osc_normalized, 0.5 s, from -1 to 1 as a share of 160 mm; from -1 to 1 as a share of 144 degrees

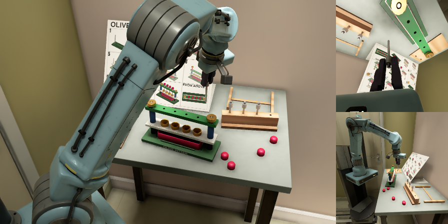R 574 82 219, 2 20 -98, -99 11 0, 13. Base. Camera -27 -457 736, 50 60 -62, 75 -66 -3

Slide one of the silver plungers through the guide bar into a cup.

[-0.537, 0.368, 0.036, 0.006, 0.000, 0.167, 0.75, 0.000, 0.000, 0.000]
